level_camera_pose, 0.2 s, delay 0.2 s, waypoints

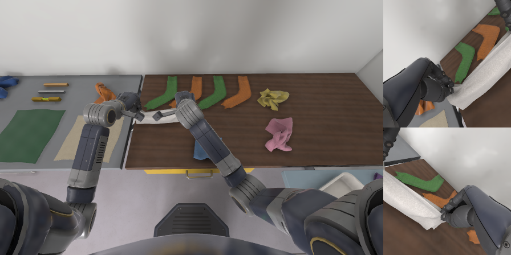R -43 543 446, -1 96 28, -19 -27 94, 0, tips 15 41 125, 21 51 126, 3 47 125, -12 47 121, -27 49 109. L -238 544 445, 0 96 27, -17 27 -95, 0, tips 15 -39 125, 22 -51 126, 5 -49 125, -13 -47 122, -28 -49 109. Base. Head 0 57. Camera 1470, 0 84 54, 100 0 0
R489636362499596528481473594000t500500500i500500500m500500500r500500500l500500500 L440636361500596527483527405000t500500500i500500500m500500500r500500500l500500500 B500500500 E500500

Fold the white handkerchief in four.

R489638358501597524482476595000t506542476i498476488m503488493 L440639358499597525483525405000t506460477i496525488m500511493l501500500
